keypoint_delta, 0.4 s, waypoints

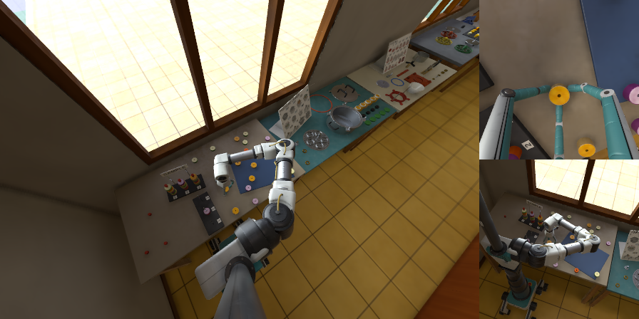R -99 1079 351, 0 100 0, 87 0 -49, 41, tips 0 -26 199, 24 14 199, -23 13 199. Base. Camera 1093, 0 88 48, 100 0 0

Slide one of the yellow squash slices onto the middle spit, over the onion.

R498488497516501492486500510t500511497i486492496m514492496
